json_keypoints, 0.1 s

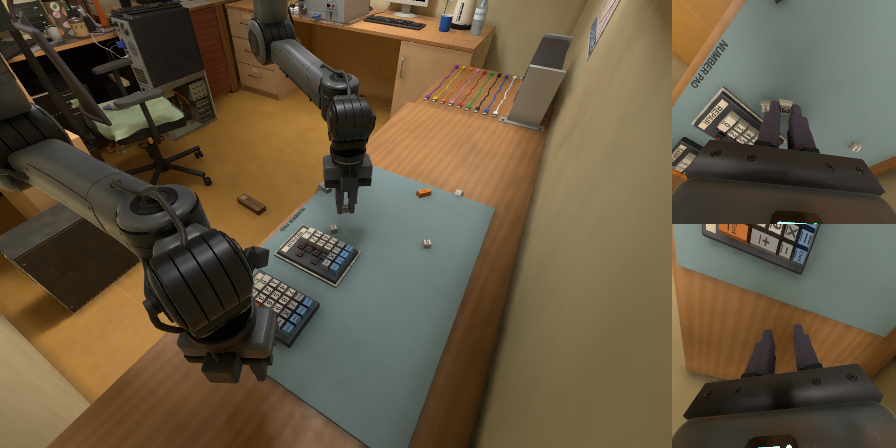R 348 -270 100, 0 0 -100, 87 49 0, 28. L 280 114 68, 0 1 -100, 79 61 1, 16. Base. Camera 526 -348 537, -35 61 -71, 85 52 2
{"right": {"points": [348.2, -270.7, 219.9, 327.2, -282.1, 99.9, 369.0, -258.3, 99.9]}, "left": {"points": [280.1, 113.1, 187.8, 294.5, 125.1, 67.9, 265.7, 103.1, 67.7]}, "base": [0.0, 0.0, 0.000]}

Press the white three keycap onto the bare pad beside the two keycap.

{"right": {"points": [348.1, -270.9, 219.9, 327.0, -282.3, 99.9, 368.9, -258.5, 99.9]}, "left": {"points": [270.9, 49.3, 187.8, 285.3, 54.0, 67.8, 256.9, 44.5, 67.7]}, "base": [0.0, 0.2, 0.000]}
